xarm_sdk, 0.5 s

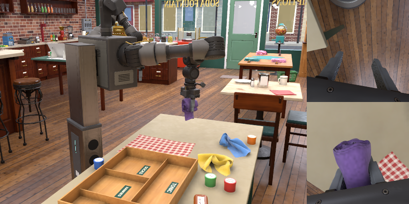R 390 -319 160, 0 0 -100, 1 -100 0, 33. L 412 237 248, 0 0 -100, -7 100 0, 59. Base. Camera -786 -1518 657, 59 77 -26, 79 -61 0
right.set_servo_cartesian([389.6, -319.1, 159.6, -179.9, 0.3, 0.5])
right.set_gripper_position(256)
left.set_servo_cartesian([411.8, 237.4, 247.9, 179.8, -0.2, -176.0])
left.set_gripper_position(455)
base.move(0.0, 0.0, 0.0)

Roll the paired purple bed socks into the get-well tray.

right.set_servo_cartesian([389.6, -318.8, 159.8, -179.9, 0.3, 0.5])
right.set_gripper_position(253)
left.set_servo_cartesian([411.8, 237.8, 247.8, 179.8, -0.2, -176.0])
base.move(0.0, 0.0, -1.1)
